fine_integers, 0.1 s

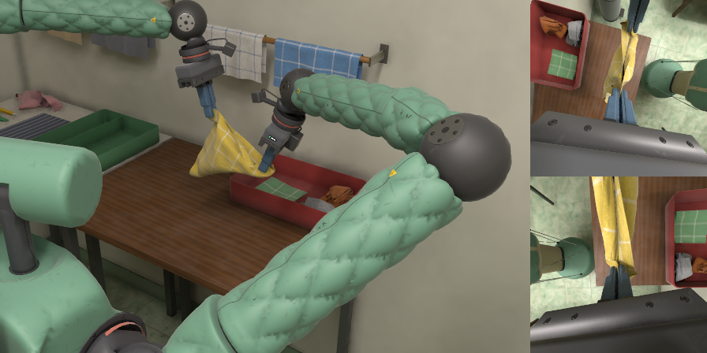R 650 -44 267, -7 37 -93, 98 18 0, 2. L 652 110 359, 1 -27 -96, -100 -2 -1, 2. Camera -357 -710 903, 73 48 -48, 56 -83 2
65024,-4354,26680,-18115,-21695,-3508,220,65227,11010,35888,20980,-20583,2980,218

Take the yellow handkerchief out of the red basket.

65098,-4258,26470,-18102,-21662,-3535,271,65262,10944,36156,21029,-20617,2905,304
